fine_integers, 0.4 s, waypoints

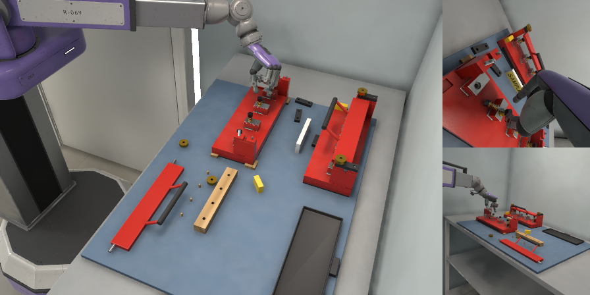R 692 300 108, 3 -44 -90, 100 6 0, 9, tips 15 28 122, 15 67 123, 6 36 87, -9 32 78, -18 32 70. Base. Camera 1029 -627 820, -33 64 -69, 89 46 0
69158,29974,10799,19104,20185,-4375,884,1484,2778,12203,1502,6731,12284,593,3594,8653,-857,3168,7831,-1833,3214,7050,0,0,0

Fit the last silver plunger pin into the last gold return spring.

68693,31852,7749,19829,20025,-5227,962,1502,2706,12230,1498,6763,12283,596,3607,8716,-867,3169,7826,-1830,3244,7091,2,-5,0
